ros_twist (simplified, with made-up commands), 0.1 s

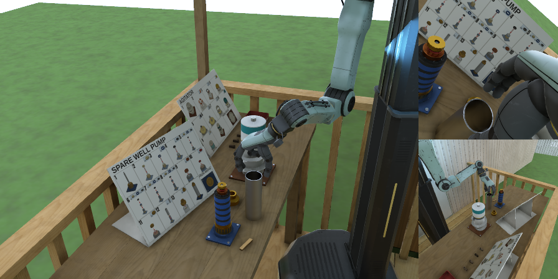R 432 284 207, 0 0 -100, 90 -44 0, 74, tips 19 10 148, 31 102 150, 8 103 150, -13 48 79. Base. Camera 474 1443 994, 8 -86 -50, -100 -7 -4

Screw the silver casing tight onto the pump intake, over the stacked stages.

twist: {linear: {x: 0.002, y: 0.001, z: -0.033}, angular: {x: 0.00, y: 0.00, z: 0.00}}
gripper: {position: 0.074}
thumb: {thumb_x: 0.000, thumb_y: 0.000, thumb_z: 0.000}
index: {index_x: 0.000, index_y: 0.000, index_z: 0.000}
middle: {middle_x: 0.000, middle_y: 0.000, middle_z: 0.000}
ring: {ring_x: 0.000, ring_y: 0.000, ring_z: 0.000}
cmd_vel: {linear: {x: 0.000, y: 0.000}, angular: {z: 0.00}}
